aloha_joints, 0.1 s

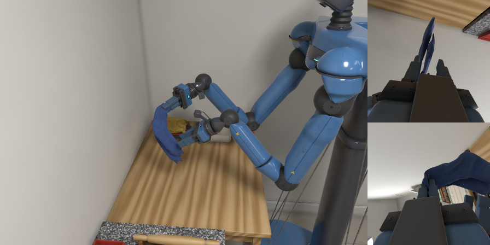R joints -13 30 111 35 -72 65, 658 44 418, 65 72 -24, -12 -21 -97, 7. L joints -21 10 128 -15 -80 -165, 589 79 287, 86 -5 -51, 3 100 -5, 45. Torso joints 658. Base. Camera 422 1095 937, 13 -87 -48, -99 -13 -5
[-0.373, 0.174, 2.229, -0.270, -1.395, -2.876, 0.48, -0.227, 0.531, 1.934, 0.619, -1.254, 1.134, 0.08, 0.658, 0.000, 0.000, 0.000]

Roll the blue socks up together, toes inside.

[-0.366, 0.190, 2.189, -0.268, -1.361, -2.875, 0.42, -0.227, 0.531, 1.934, 0.619, -1.254, 1.135, 0.05, 0.658, 0.000, 0.000, 0.000]
